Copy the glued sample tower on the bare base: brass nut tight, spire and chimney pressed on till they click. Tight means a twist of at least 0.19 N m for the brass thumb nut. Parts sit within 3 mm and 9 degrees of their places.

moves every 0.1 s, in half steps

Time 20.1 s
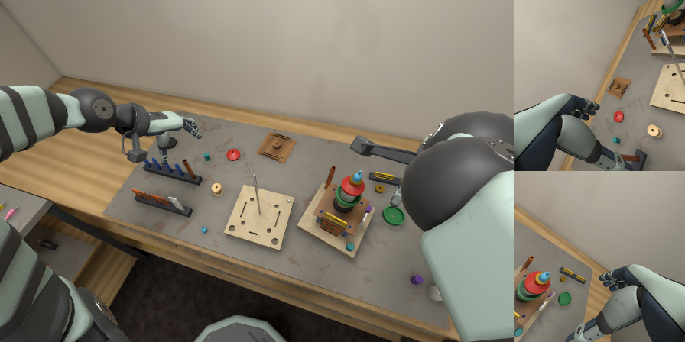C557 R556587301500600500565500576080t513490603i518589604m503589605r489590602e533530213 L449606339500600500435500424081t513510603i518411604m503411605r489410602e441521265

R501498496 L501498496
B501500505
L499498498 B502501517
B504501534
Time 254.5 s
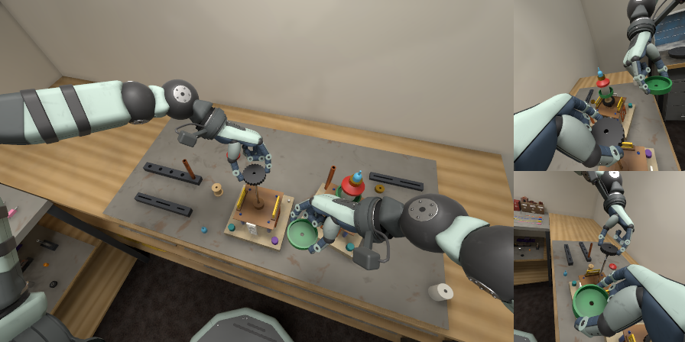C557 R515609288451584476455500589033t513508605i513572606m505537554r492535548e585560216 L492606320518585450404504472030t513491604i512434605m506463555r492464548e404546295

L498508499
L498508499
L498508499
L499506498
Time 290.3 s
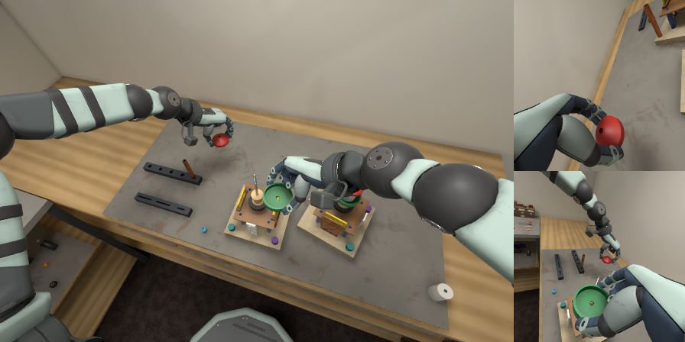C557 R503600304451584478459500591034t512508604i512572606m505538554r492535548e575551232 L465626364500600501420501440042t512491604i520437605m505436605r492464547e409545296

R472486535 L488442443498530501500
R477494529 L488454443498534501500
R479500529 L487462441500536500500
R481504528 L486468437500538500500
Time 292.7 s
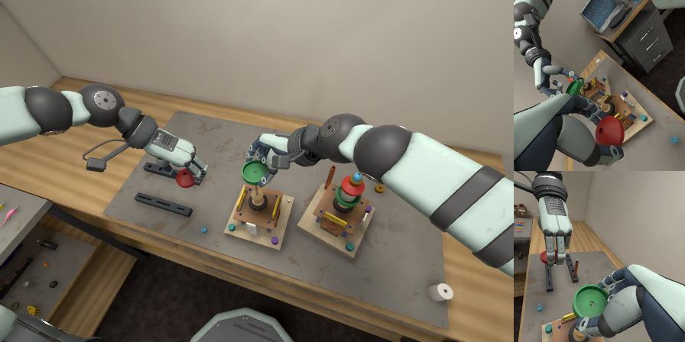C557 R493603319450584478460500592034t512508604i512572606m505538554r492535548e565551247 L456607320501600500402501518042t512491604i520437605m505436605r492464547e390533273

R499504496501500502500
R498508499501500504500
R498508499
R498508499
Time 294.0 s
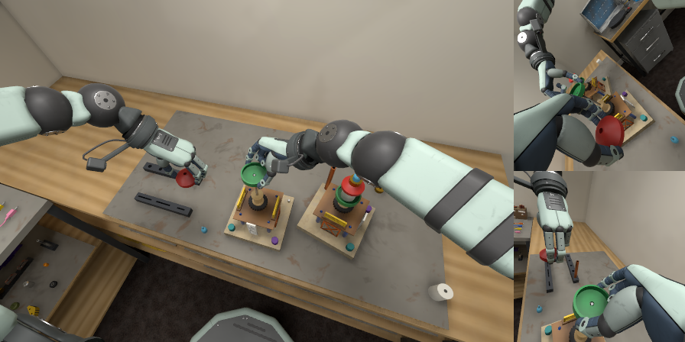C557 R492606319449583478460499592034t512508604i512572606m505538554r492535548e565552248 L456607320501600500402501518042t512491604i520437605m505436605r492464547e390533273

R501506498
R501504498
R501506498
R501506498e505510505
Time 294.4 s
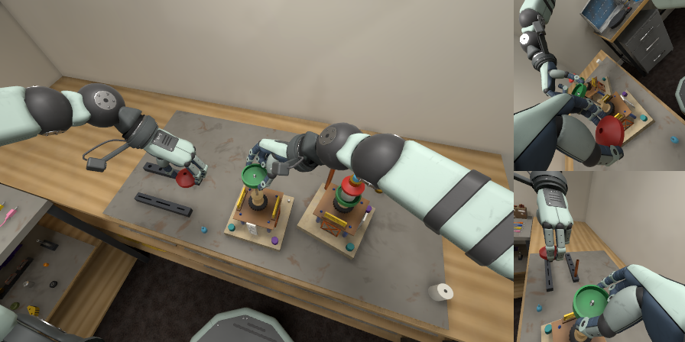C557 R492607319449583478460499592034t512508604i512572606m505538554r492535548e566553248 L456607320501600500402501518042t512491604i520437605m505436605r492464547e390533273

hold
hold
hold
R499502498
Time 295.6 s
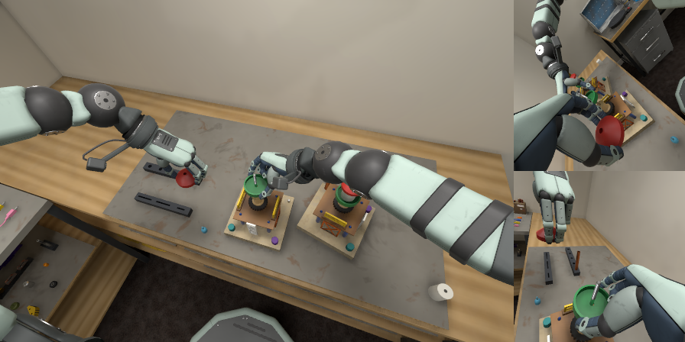C557 R492618319449583478460499592034t512508604i512572606m505538554r492535548e567558251 L456607320501600500402501518042t512491604i520437605m505436605r492464547e390532273

R501532496
R501528498
R499522498
R499516498
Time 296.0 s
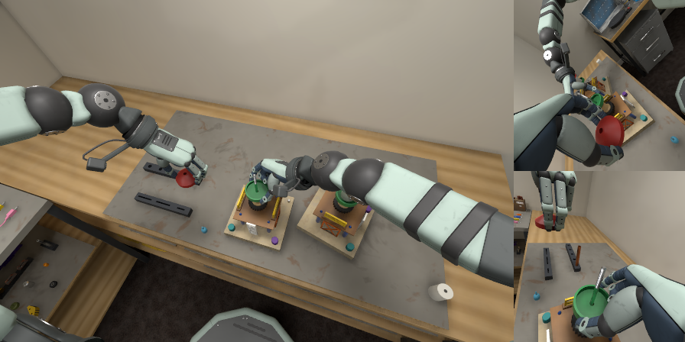C557 R492624319449583478460499592034t512508604i512572606m505538554r492535548e567561253 L456607320501600500402501518042t512491604i520437605m505436605r492464547e390532273

R499510496
R499504498 Lt502487499r500499499
hold
hold
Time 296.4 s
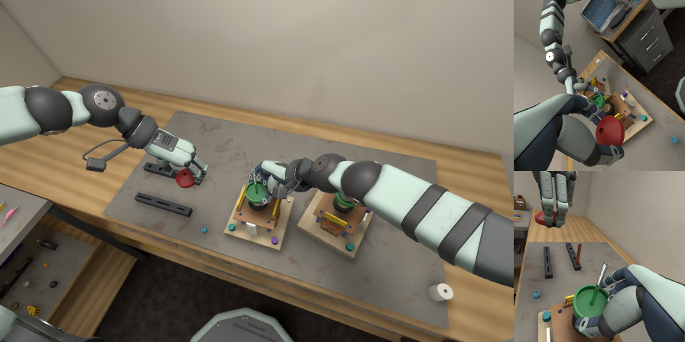C557 R492625319449583478460499592034t512508604i512572606m505538554r492535548e567562253 L456607320501600500402501518042t513491604i520437605m505437605r492464547e390532273

hold
R499502498
R499504498
R499506498
R501504498
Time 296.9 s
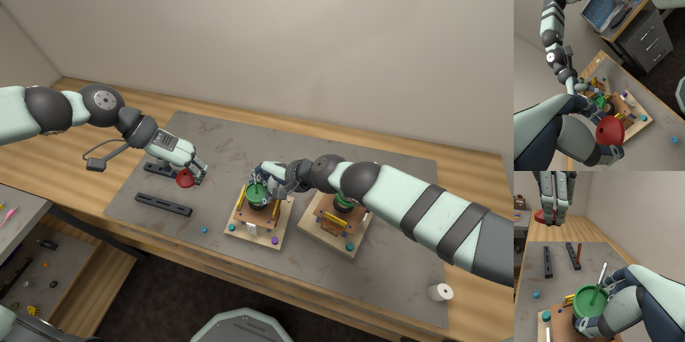C557 R492626319449583478460499592034t512508604i512572606m505538554r492535548e567562253 L456607320501600500402501518042t513491604i520437605m505437605r492464546e390532273

hold
R501500496t501505500i500495500
R499500496t500502500i500498500
R499500498t500499500i500501500
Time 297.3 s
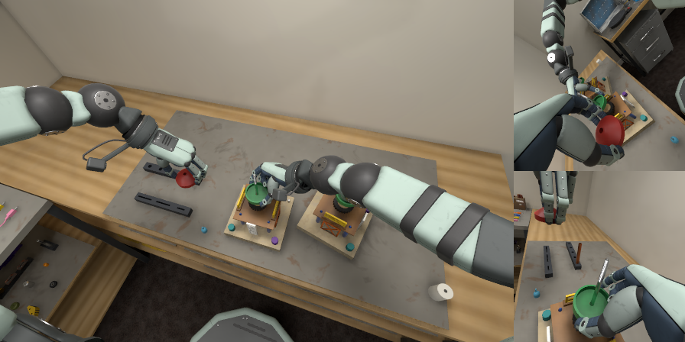C557 R492627319449583478460499592034t512508604i512572606m505538554r492535548e567562253 L456607320501600500402501518042t513491604i520437605m505437605r492464546e390532273

hold
Rt500499500i500501500 Lt500487498
Rt500499500i500501500
Rt500497500i500503500
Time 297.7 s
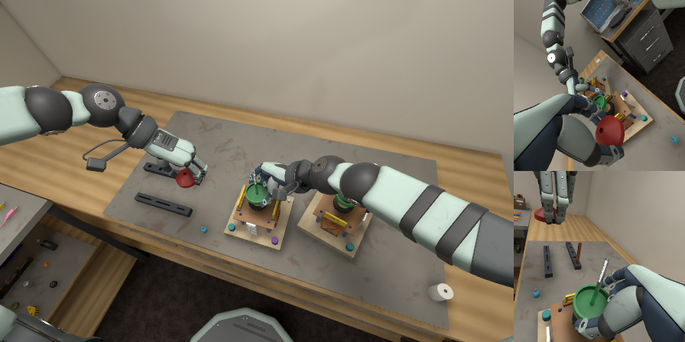C557 R492627319449583478460499592036t512507604i512573606m505538554r492535548e567562254 L456607320501600500402501518042t513491604i520437605m505437605r492464546e390532273

Rt500493500i500505500m500499502r500499502
Ri500505500m500499504r500499504
Rm500500505r500499505
Ri500501500m500500505r500500505
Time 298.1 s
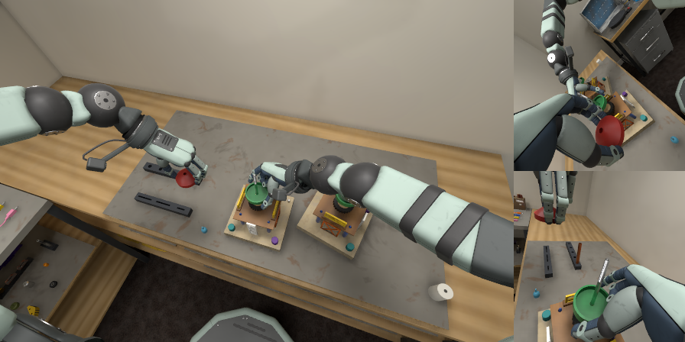C557 R492627319449583478460499592045t512500604i512579606m505537558r492534552e567562254 L456607320501600500402501518042t513491604i520437605m505437605r492464546e390532273

Rm500500504r500500503
hold
Rr500500501
Rm500500501
hold
R501492498 Lt499487499
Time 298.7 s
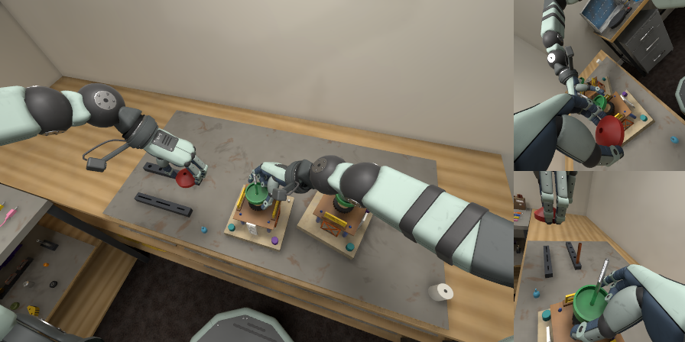C557 R492627319449583478460499592046t512499604i512579606m505537562r492534555e567562254 L456607320501600500402501518042t513491604i520437605m505437605r492464546e390532273

R501484498
R503478497
R506474498500502500500
R516468498500506500500
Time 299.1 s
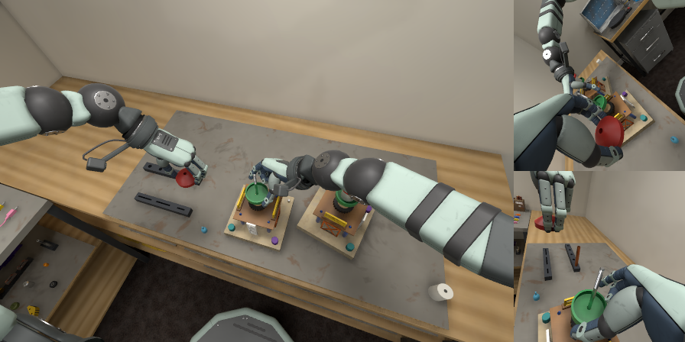C557 R493622319449583479461499592046t512499604i512579606m505537562r492534555e567560252 L456607320501600500402501518042t512491604i520437605m505436605r492464546e390532273

R528464496502510499500
R538460493502514499500
R547462489499516498500
R553470473499520496500e531490448 Lt502487499
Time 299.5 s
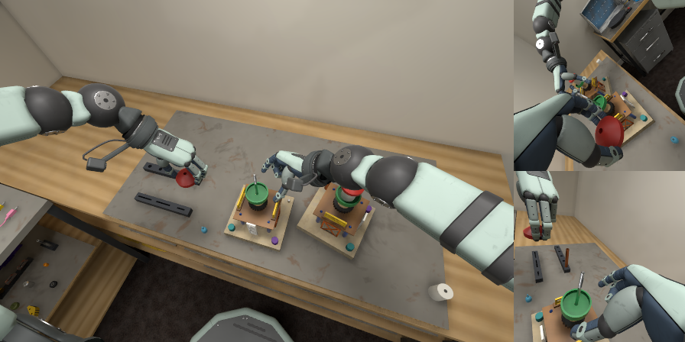C557 R502615318448584485471499596046t512499604i512579606m505537562r492534555e571556245 L456607320501600500402501518042t512491604i520437605m505436605r492464546e390532273

R560480454500524494500
R562488439500526494500
R561494431500526494500
R558498427500526494500
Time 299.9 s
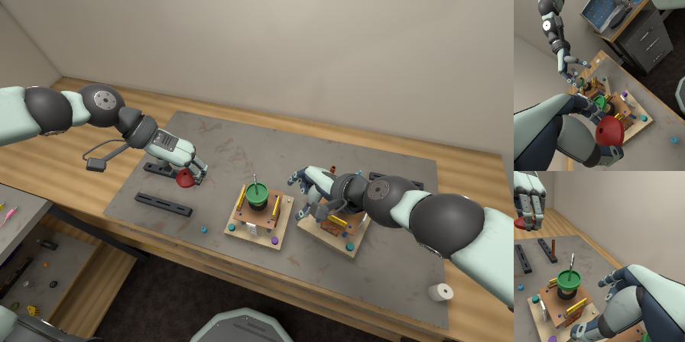C557 R513613307449586494487500599046t512499604i512579606m505537562r492534555e579555229 L456607320501600500402501518042t512491604i520437605m505436605r492464546e390533273

R558498427502526493500
R566502431500524494500
R571506436500520494500
R580512446499512496500
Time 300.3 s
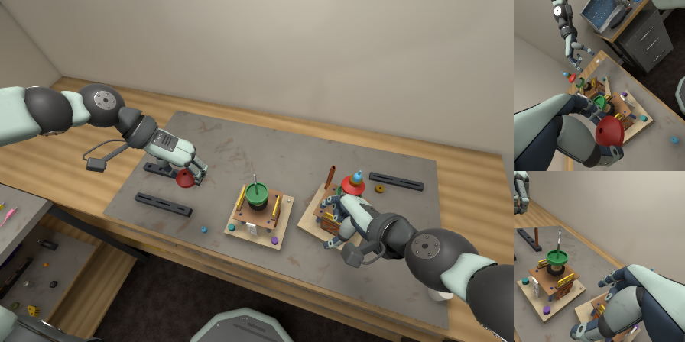C557 R528614292453588504506499600046t512499604i512579606m505537562r492534555e586561209 L456607320501600500402501518042t512491604i520437605m505436605r492464546e390533273

R586516453
R591520455
R591522455499500498500e518600439
R592526457
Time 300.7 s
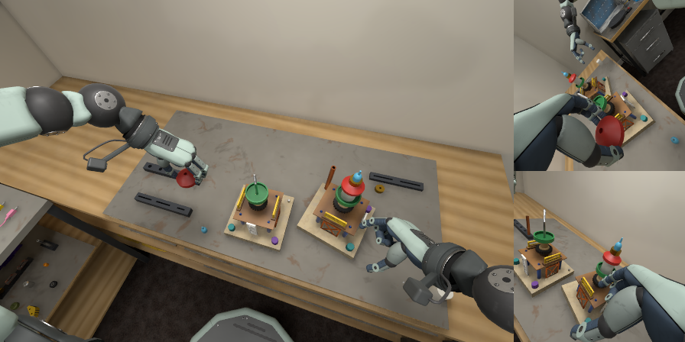C557 R548618283453588504507499600046t512499604i512579606m505537562r492534555e591579194 L456607320501600500402501518042t512491604i520437605m505436605r492464546e390533274

R592530459
R588530465
R587532469t500499500i500501499e494546471
R584534474498506494500
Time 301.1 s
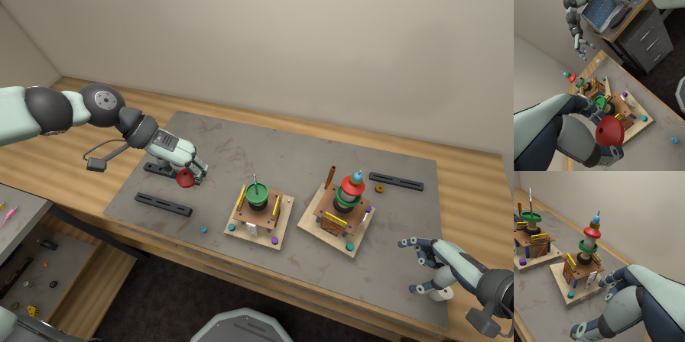C557 R564624276453588504506499600046t512499604i512579606m505537562r492534555e591595185 L456607320501600500402501518042t512491604i520437605m505436605r492464546e390533274

R579540478497512488500t500498500i500502500
R576542481498514484500
R576546481498512484500
R576548481498512486500t500499500i500501500
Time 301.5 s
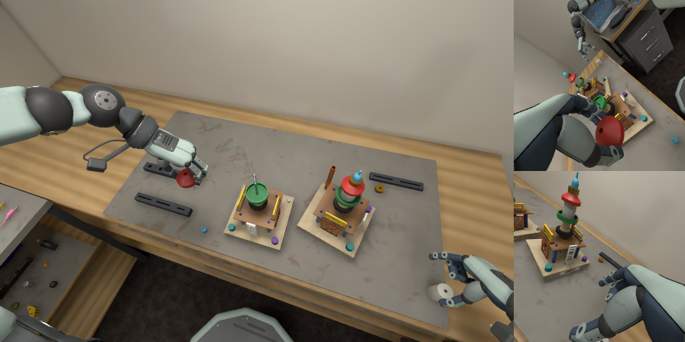C557 R581633272461592506515500599049t512497604i512581606m505537562r492534555e589600181 L456607320501600500402501518042t512491604i520437605m505436605r492464546e390533274

R576546481498514486500t500498500i500502500
R562536483499512488500
R540524487499508490500
R519512493
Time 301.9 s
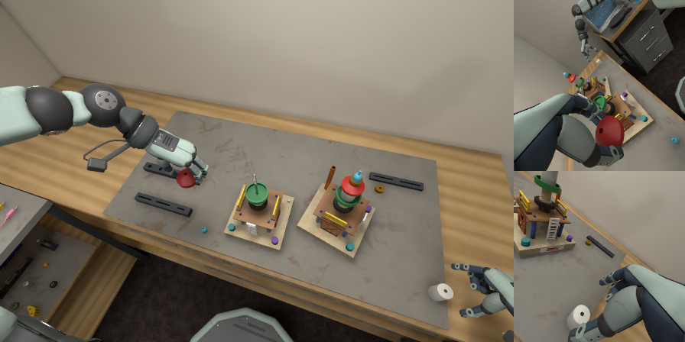C557 R595642268470595508523499597052t512495604i512583605m505537562r492534555e588604179 L456607320501600500402501518042t512491604i520437605m505436605r492464546e390533274

hold
R498498499
R498498499
hold
Ri502501500m500500503
Rt500498500i504503500m499504519
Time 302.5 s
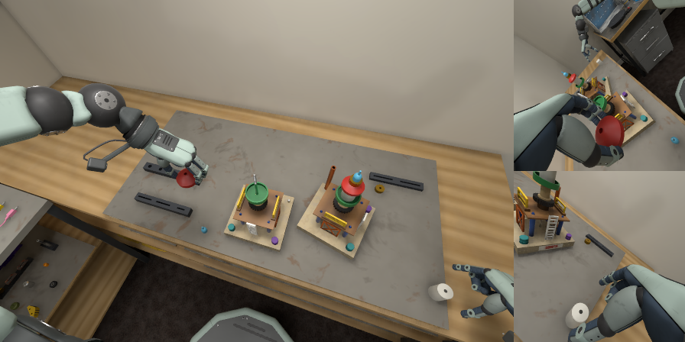C557 R596643268470595508523499597052t512495604i513584606m505537564r492534555e587604179 L456607320501600500402501518042t512491604i520437605m505436605r492464546e390533274

Rt501496499i506505499m499524537
Rt501495499i506505499m500544537
Rm501544523
Rm501532507
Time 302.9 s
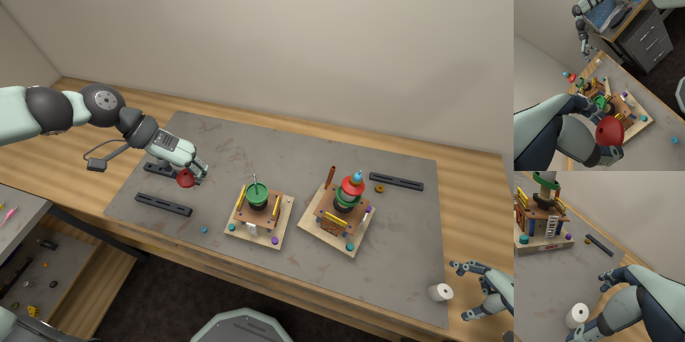C557 R595643268470595508523499597080t513490603i520589604m505579605r492534555e587604179 L456607320501600500402501518042t512491604i520437605m505436605r492464546e390533274

Rt500499500m501516501
hold
hold
R498506499t500502501i500498501m500499500
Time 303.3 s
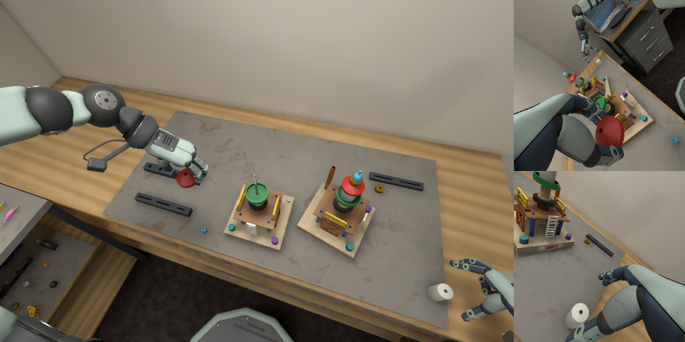C557 R595643268470595508523499597080t513490603i520589604m506589606r492534555e587604179 L456607320501600500402501518042t512491604i520437605m505436605r492464546e390533274

R498514501t500504501i500495501m500495499
R498520501t500504501
R499524502t500507501i500495501m500495500
R497524503t500509500i500494500m500494500
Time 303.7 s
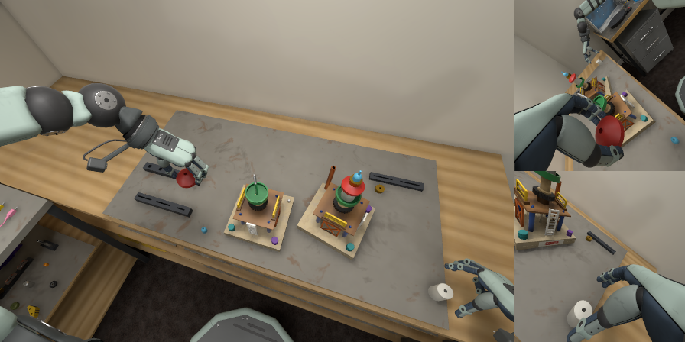C557 R596647269470595508523499597076t513495604i520583606m505583605r492534555e587604179 L456607320501600500402501518042t512491604i520437605m505436605r492464546e390533274

R497524503t500509500i500491500m500493500
R496526501t500507499i500490499m500491500
R496526501t499506499i500497500m500495500
R496524499t499502500i500496500m500495500
